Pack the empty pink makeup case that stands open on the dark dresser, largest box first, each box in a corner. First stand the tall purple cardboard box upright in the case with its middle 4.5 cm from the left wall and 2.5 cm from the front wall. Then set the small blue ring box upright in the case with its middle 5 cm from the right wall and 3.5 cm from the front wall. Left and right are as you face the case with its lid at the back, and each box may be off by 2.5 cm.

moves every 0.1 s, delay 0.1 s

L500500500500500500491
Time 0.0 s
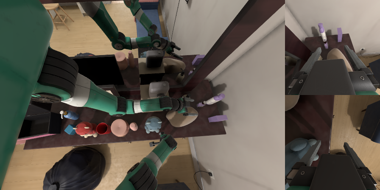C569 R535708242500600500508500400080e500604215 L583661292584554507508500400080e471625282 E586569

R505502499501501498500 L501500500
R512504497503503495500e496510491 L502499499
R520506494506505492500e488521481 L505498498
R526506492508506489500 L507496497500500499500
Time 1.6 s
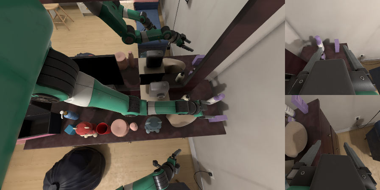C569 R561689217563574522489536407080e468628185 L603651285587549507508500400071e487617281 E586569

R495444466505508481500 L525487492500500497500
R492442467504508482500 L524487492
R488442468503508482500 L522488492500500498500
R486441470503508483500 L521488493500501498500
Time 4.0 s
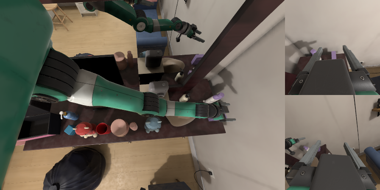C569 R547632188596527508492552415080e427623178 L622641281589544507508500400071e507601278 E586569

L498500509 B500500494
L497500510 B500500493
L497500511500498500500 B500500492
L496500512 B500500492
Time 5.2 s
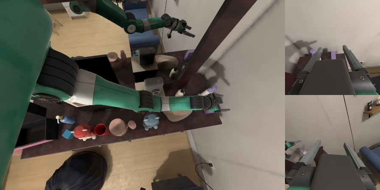C569 R547632188596527508492552415080e427623178 L617642294588544515517500401071e502606283 E586569

L492500521501496499500 B500500485
L491500521501496500500 B500500485
L490500522500496500500 B500500484
L490500523500496500500 B500500483
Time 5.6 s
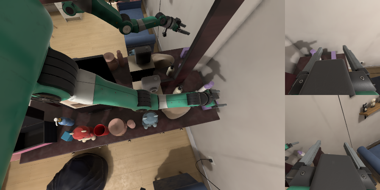C569 R547632188596527508492552415080e427623178 L614641302588544519521500402071e499608285 E586569

L489501524500496500500 B500500483
L489500525500496500500 B500500483
L488500525500495500500 B500500482
L487500525500495500500 B500500481
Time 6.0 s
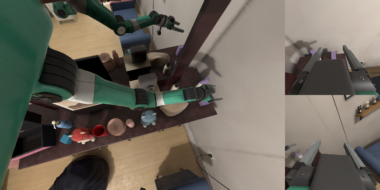C569 R547632189596527508492552415080e427623179 L611642309587544523525500403071e496611287 E586569

L486500526500495500500 B500500481
L486500527500495500500 B500500480
L485500527500495500500 B500500480
L484500527500495500500 B500500479
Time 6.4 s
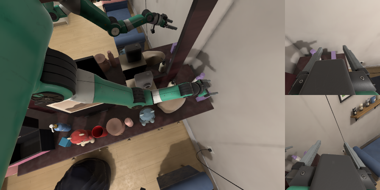C569 R547632189596527508492552415080e427623178 L605642319585544528532500405071e492613290 E586569

L483500528500495500500 B500500479
L483499528500494500500 B500500478
L482500528500494500500 B500500478
L481500528500494500500 B500500478
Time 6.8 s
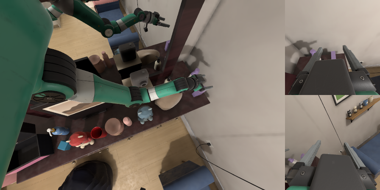C569 R547632189596527508492552415080e427623179 L600641328584544533537500407071e489615292 E586569

L480500529500494500500 B500500477
L479500529500494500500 B500500477
L479500529500494500500 B500500477
L478500529500494500500 B500500476
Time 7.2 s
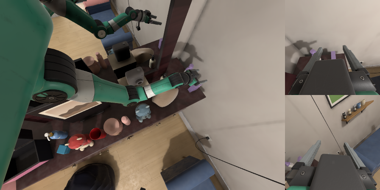C569 R547632189596527508492552415080e427623178 L592641339581544539544500410071e485617294 E586569

L477500529501494500500 B500500475
L476500528501494500500 B500500476
L475500528500494500500 B500500476
L475500528500494500500 B500500475
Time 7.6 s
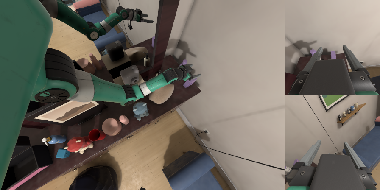C569 R547632189596527508492552415080e427623179 L585642347578544544549500413071e481619295 E586569

L474500528500493500500 B500500475
L473500528500493500500 B500500475
L472500528500493500500 B500500475
L472500527500494500500 B500500474
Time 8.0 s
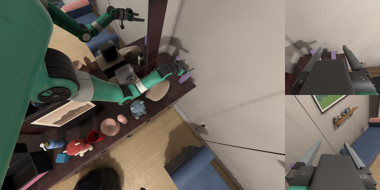C569 R547632189596527508492552415080e427623178 L575641358574544551557500418071e476621297 E586569

L471500526500494500500 B500500474
L470500526500493500500 B500500474
L470500525500493500500 B500500474
L470500525500493500500 B500500474
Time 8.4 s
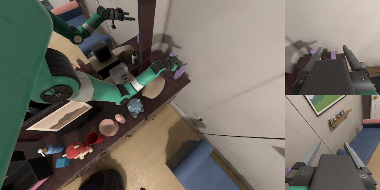C569 R547632189596527508492552415080e427623178 L564641367570544556563500422071e472623298 E586569

L469500524500493500500 B500500475
L468500524501493500500 B500500475
L468500523501494500500 B500500474
L467501523500494500500 B500500474
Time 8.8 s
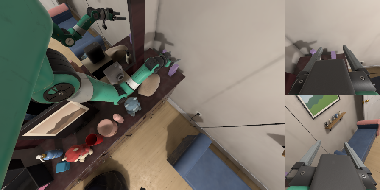C569 R547632189596527508492552415080e427623178 L553641376565544562569500428071e467624298 E586569

L467500522500493500500 B500500474
L467500521500493500500 B500500475
L467500520500493500500 B500500475
L467500520500494500500 B500500475
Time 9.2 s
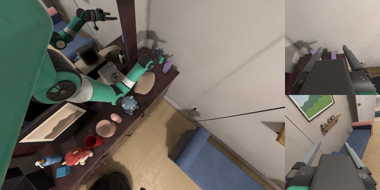C569 R547632188596527508492552415080e427623178 L542642383560544567574500433071e463625298 E586569

L467500519500494500500 B500500475
L466500518500494500500 B500500475
L466500517500493500500 B500500475
L466499517500493500500 B500500475
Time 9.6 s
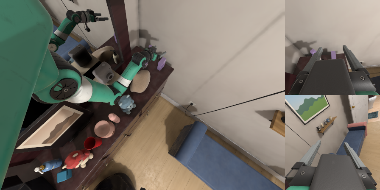C569 R547632189596527508492552415080e427623179 L531642389556544570578500438071e461626298 E586569

L466500516500493500500 B500500476
L466500515500494501500 B500500476
L467500514500494501500 B500500476
L467500513500494500500 B500500477
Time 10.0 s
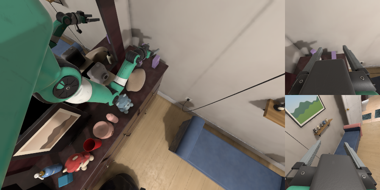C569 R547632188596527508492552415080e427623179 L519641394550544574583500444071e458626297 E586569

L467500512500494500500 B500500477
L467500511500494500500 B500500478
L468500511500494500500 B500500478
L468501511500494500500 B500500478
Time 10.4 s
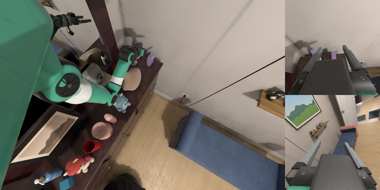C569 R547632189596527508492552415080e427623178 L506641399544544578587500451071e454627297 E586569

L469500510500495500500 B500500478
L469500509500495500500 B500500479
L470500508500495500500 B500500480
L470500507500495500500 B500500480
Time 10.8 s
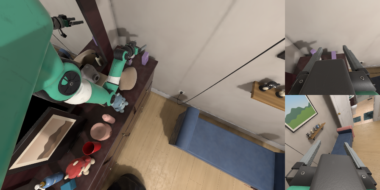C569 R547632189596527508492552415080e427623178 L495641402540544581590500456071e452627296 E586569

L471500507500495500500 B500500481
L471500506500495500500 B500500481
L472500506500495500500 B500500482
L473500505500495500500 B500500482
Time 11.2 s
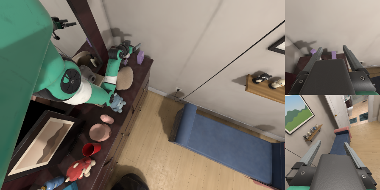C569 R547632188596527508492552415080e427623178 L485641405535544583592500461071e451627295 E586569

L474500505500495500500 B500500483
L475500504501495501500 B500500483
L475500504501496501500 B500500484
L476500503500496500500 B500500485
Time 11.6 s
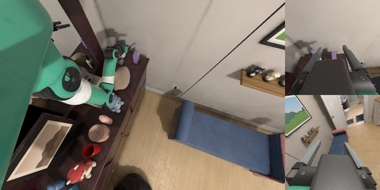C569 R547632188596527508492552415080e427623178 L476642406530544585594500467071e449627295 E586569

L477500503500496500500 B500500485
L478500503500496500500 B500500486
L479500502500496500500 B500500486
L481500502500497500500 B500500487
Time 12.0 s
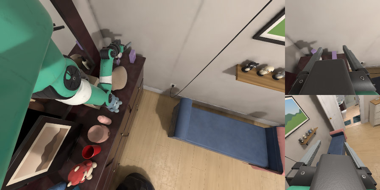C569 R547632188596527508492552415080e427623178 L468642407526544586596500471071e448627294 E586569

L482500501500497500500 B500500488
L482500501500497500500 B500500489
L483500501500497500500 B500500489
L484500501500497500500 B500500490
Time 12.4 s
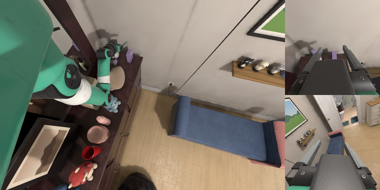C569 R547632188596527508492552415080e427623178 L462641407523544587597500475071e447627294 E586569

L485500501 B500500491
L487500501500498500500 B500500491
L488500501500498500500 B500500492
L489500501500498500500 B500500493
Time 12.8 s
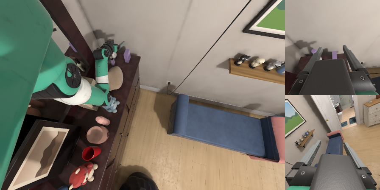C569 R547632188596527508492552415080e427623178 L456641408521544588597500477071e447627294 E586569

L490500500500498500500 B500500494
L491500500 B500500494
L492500500500499500500 B500500495
L493500500500499500500 B500500496
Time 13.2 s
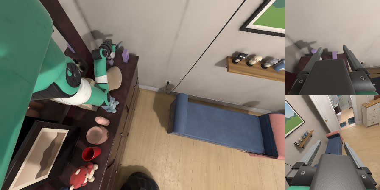C569 R547632188596527508492552415080e427623179 L453641408519544588598500479071e446627294 E586569

L494500500 B500500497
L496500500500499500500 B500500497
L497500500
L498500500
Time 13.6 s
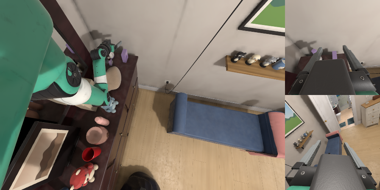C569 R547632188596527508492552415080e427623179 L451641408518544588598500480071e446627294 E586569

hold
hold
hold
R500501500 L500501500
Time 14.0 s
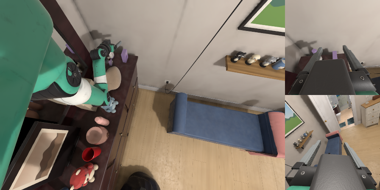C569 R547632188596527508492552415080e427623179 L451641408518544588598500480071e446627294 E586569

R500506500e500506500 L500506500e500506500
R500513500e500514500 L500513500e500514500
R500522500e500522500 L500522500e500522500
R500529500e499525500 L500529500e500526499
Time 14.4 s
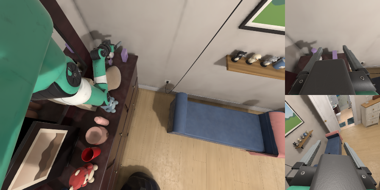C569 R547632188596527508492552415080e427622179 L451642408518544588598500480071e446626294 E586569

R500532500e499526500 L500532500e500526499
R500530500e499526500 L500530500e500526499
R500527500e500526500 L500528500e500526499
R500526500e500526500 L500526500e500526500
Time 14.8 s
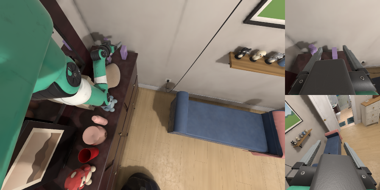C569 R547633188596527508492552415080e427622179 L451643408518544588598500480071e446626294 E586569

R500525500e500526500 L500525500e500526500
R500526500e500526500 L500525500e500526500
R500525500e500526500 L500525500e500526500
R500523500e500526500 L500523500e500526500
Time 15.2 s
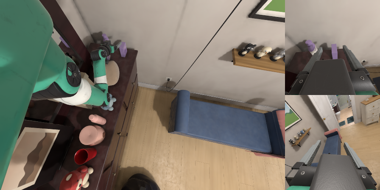C569 R547634188596527508492552415080e427622179 L451643408518544588598500480071e446626294 E586569

R500518500e501525500 L500518500e500524501
Re501516500 L500510500e500516501
hold
hold
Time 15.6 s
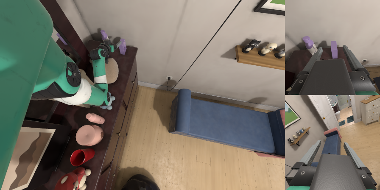C569 R547632188596527508492552415080e427623179 L451641408518544588598500480071e446627294 E586569

hold
L503508509497500501500
L506516519494500501500
L509523530490500502500
